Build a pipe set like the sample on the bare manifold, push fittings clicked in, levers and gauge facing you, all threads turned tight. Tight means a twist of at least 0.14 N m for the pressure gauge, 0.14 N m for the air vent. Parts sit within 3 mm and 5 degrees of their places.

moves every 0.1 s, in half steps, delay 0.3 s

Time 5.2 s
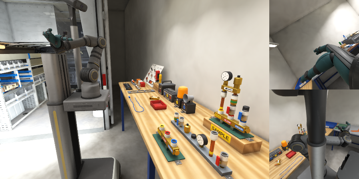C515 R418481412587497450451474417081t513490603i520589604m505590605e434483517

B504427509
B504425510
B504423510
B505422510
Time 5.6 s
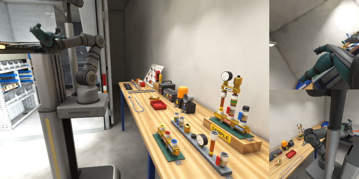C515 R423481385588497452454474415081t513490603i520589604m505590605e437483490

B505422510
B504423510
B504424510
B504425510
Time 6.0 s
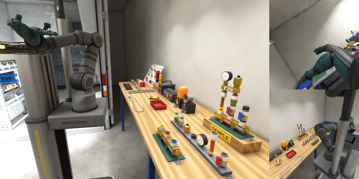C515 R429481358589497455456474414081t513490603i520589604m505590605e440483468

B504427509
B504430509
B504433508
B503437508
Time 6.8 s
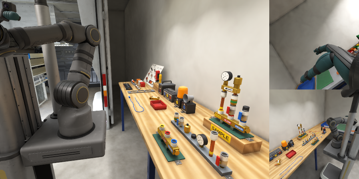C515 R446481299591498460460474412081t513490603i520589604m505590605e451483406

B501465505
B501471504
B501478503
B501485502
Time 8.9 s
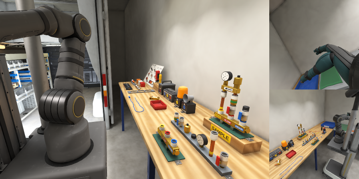C515 R472489271598513484487474404081t513490603i520589604m505590605e448479378

R666574553494434538500e472480431
R672580576490428540500e484482424
R673588600486424540500e496484420
R669592626481418540500e512488422
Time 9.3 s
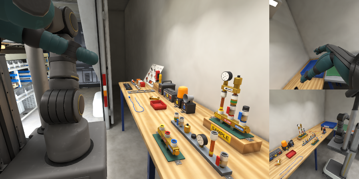C515 R494499275595530512520475405081t513490603i520589604m505590605e442477371

R659596651476414538500e529492425
R648598669471412533500e545496431
R639598680464414528500
R636594684458420519500
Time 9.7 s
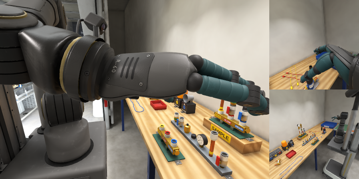C515 R527517297565557551572479434081t513490603i520589604m505590605e442473354

R636588688452424511500
R630584698448430502500e599518485
R614584712449432495500e600522506
R593582724451434490500e598528529
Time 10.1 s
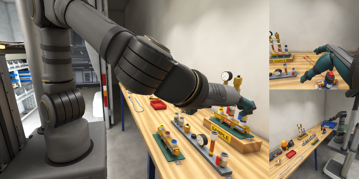C515 R550535329526577558597481482081t513490603i520589604m505590605e454474344

R568580731454436486500e589532544
R545576733458438482500e577534557
R521572729464442479500e565534564
R500566717467446478500e552534568
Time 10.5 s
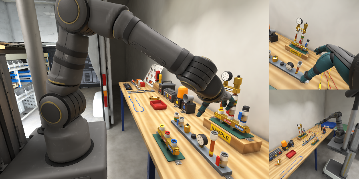C515 R568550366508592539594480528081t513490603i520589604m505590605e471478347

R481560701472450478500e539534570
R472552681477454480500e529532568
R465546657481460482500e522530561
R462538632486468484500e514526553
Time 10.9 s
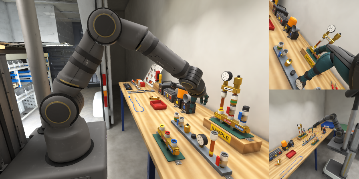C515 R570562404509597521575479562081t513490603i520589604m505590605e482485359

R463532605490474487500
R469522576493482490500
R481514549495488494500
R490506522498494496500
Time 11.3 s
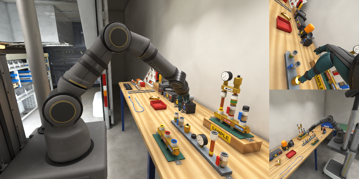C515 R564570429514598514558480579081t513490603i520589604m505590605e485489369

R497502508
hold
hold
R501498497
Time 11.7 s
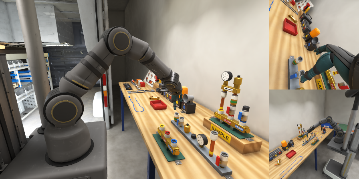C515 R562572436517598512553481583081t513490603i520589604m505590605e485491371

hold
R500496496
hold
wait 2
R505484496498500501500t500501500i500497501m500499500
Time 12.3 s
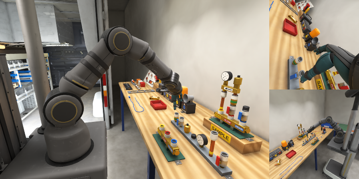C515 R562572436517598513553480583081t513490603i520589604m505590605e485491371

R508470494495500504500t500506501i500491501m500493500
R518470492492500511500t500511501i500486501m500488500
R526490490486500518500t500515501i500488500m500488500
R531526486483500521500t500513500i500490500m500488500
R531556486483500521500t500511500i500490500m500488500
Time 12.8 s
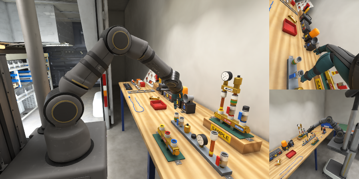C515 R562569435515598511553482583077t513494604i520582606m505585605e484490373

R523578487489502514500t500505500i500496500m500493500
R516582492493502510500t500505500i500496500m500495500
R506572495t500507499i500497499m500497499
R503554496t502525495i499487498m500489497
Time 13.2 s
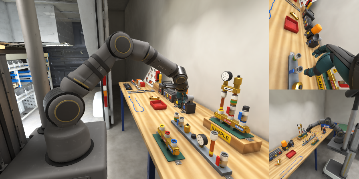C515 R567574433503600502554497584047t513509605i520568606m505570605e489499379

R501530497t500503500i500498500m500498500
Rt499494501i500503501m500502501
Rt499488502
hold
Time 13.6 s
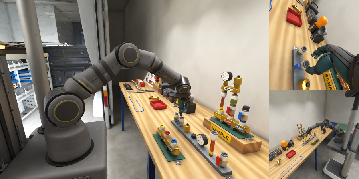C515 R568586432500600500555500584024t514524603i519560604m505562604e493504380

hold
R500516500t500500499i500499500m500499500
R500532500500498500500t500505500i500496500m500497500
R500544500t500506500i500494500m500495500
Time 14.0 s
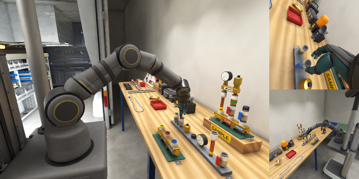C515 R568587432500600500555500584039t513513605i520565606m505566605e493504380

R500540500i500494499m500495500
R500530500t500504500i500494500m500495500
R499518498t500504500i500495500m500495500
Rt500504500i500495500m500495500
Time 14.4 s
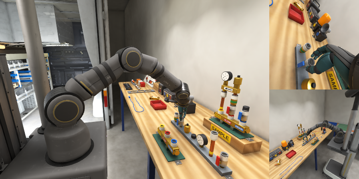C515 R568593432500600500554500584029t513518605i520560605m505561605e495507380

Rt500502500i500494500m500495500
Rt500499500i500499500m500495500
Rt501512497i499495498m500496498
Rt502524492i499490496m500492496
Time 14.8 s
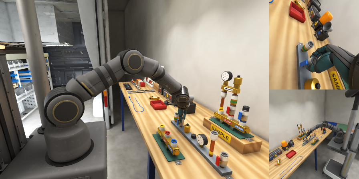C515 R568595432500600500554500584022t513520605i520555606m505556605e496508380

R501496497t503525491i499489496m500492496
R500480500t502522493e490492507
R498458496m499491496
R493438486m499490496
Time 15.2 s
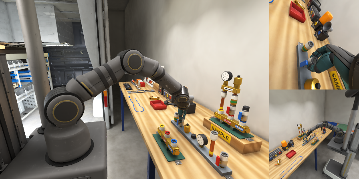C515 R568595432500600500554500584019t513523604i521554605m506555605e496508380

R484426466t503522492
R473432438t503525490i497487495m500489495
R459440413t504528489i497486495m500487494
R452454397t504528488i497485494
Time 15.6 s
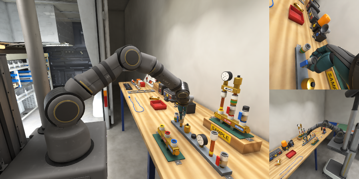C515 R567587430500600500554500584019t513523604i521554605m505555605e492502379

R448462388
R446468384
R446468384
R447472386
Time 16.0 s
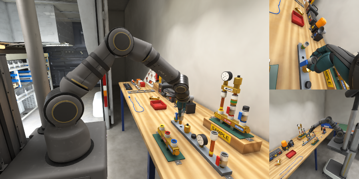C515 R559578414501600500554499584018t513523604i520554605m505555605e485489368

R448476388
R453484394
R457492403
R468506427
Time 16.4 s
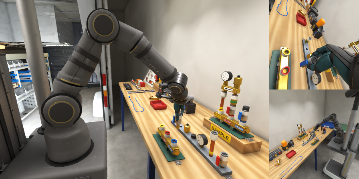C515 R551573397501600500554499584018t513524604i520554605m505555605e477482360

R479516450
R489516476
hold
hold
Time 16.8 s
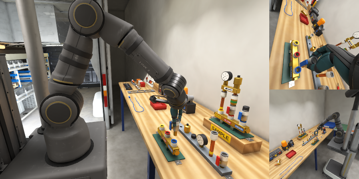C515 R543573381501600500554499584018t513524604i520554605m505555605e470478354

R501500497
hold
hold
R501506497
R501514497503502501500
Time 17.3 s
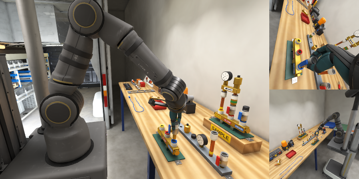C515 R542574379500600500554500584018t513524604i520554605m505555605e470478353

R501524497
R499530498e519508509
R500532500
R500532500
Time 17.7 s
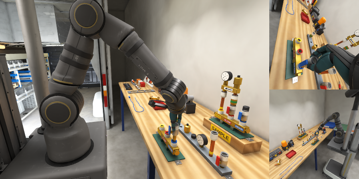C515 R542577379500600501555499584018t513524604i520554605m505555605e472479353

R499532498
R499532498
R496532497
R496532497
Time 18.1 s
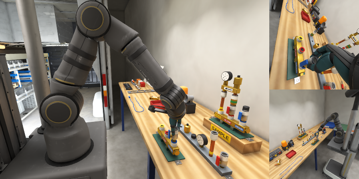C515 R542581379500600502555499583018t513524604i520554605m506555605e475480355

R498526496
hold
hold
hold
